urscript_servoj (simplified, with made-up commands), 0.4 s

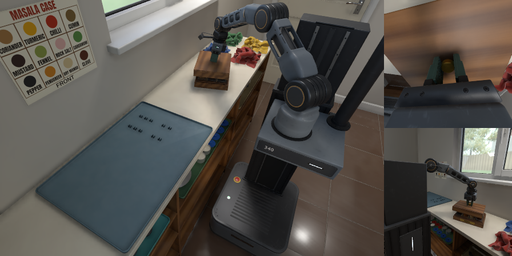R joints 126 50 67 9 58 -59, -268 -497 133, 6 -15 -99, -95 -33 -1, 25. Torso joints 541. Base. Camera 827 -52 703, -64 -34 -69, -48 88 2
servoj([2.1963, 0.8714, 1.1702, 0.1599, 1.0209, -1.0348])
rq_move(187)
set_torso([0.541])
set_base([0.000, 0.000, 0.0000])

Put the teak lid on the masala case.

servoj([2.2177, 0.9131, 1.1070, 0.1582, 1.0408, -1.0509])
rq_move(213)
set_base([0.000, 0.000, -0.0001])
